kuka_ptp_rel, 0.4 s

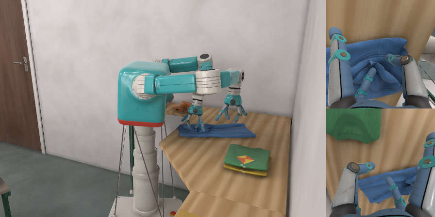R joints 92 59 -77 104 99 -87 -58, 461 -205 147, 0 -1 -100, -53 85 0, 35, tips 0 -24 123, 96 0 108, 0 24 123, -93 0 111. L joints 104 17 -95 106 -79 57 -38, 280 -59 46, -14 -11 -98, -77 -61 18, 31, tips 0 22 123, 90 0 114, 0 -22 123, -96 0 108. Torso joints 367. Base. Camera 197 -1480 564, -6 96 -28, 100 6 0

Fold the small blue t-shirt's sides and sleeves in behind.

R: GRIP(35.1)
L: PTP_REL {A1 4.04, A2 5.70, A3 1.09, A4 2.17, A5 3.58, A6 3.00, A7 0.98}
L: GRIP(32.6)
L: SET_thumb({thumb_x 0.0, thumb_y 0.9, thumb_z 0.0})
L: SET_index({index_x 1.7, index_y 0.0, index_z -1.5})
L: SET_middle({middle_x 0.0, middle_y -1.2, middle_z 0.0})
